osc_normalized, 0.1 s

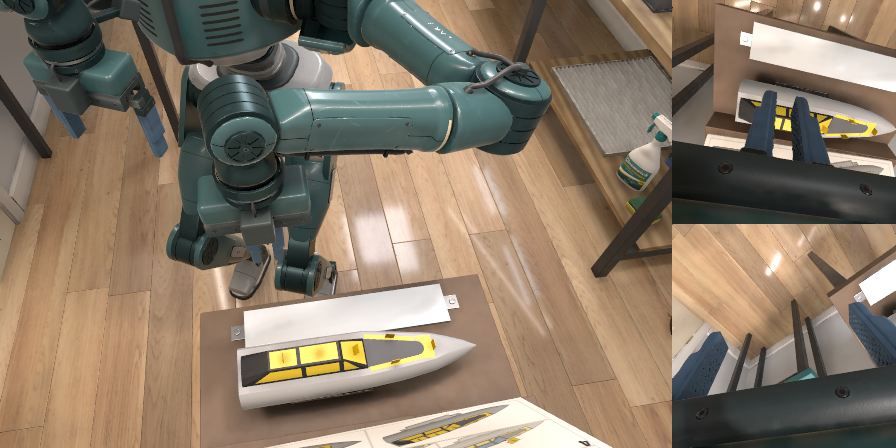R 352 11 282, 0 0 -100, 0 100 0, 110. L 429 239 227, 0 0 -100, -43 90 0, 15. Base. Camera 716 417 743, -55 -17 -82, -29 96 -1

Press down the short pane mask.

[0.000, 0.000, 0.000, 0.000, 0.000, 0.000, -1.00, -0.004, -0.001, 0.001, 0.000, 0.000, 0.000, 0.73, 0.000, 0.000, 0.000]
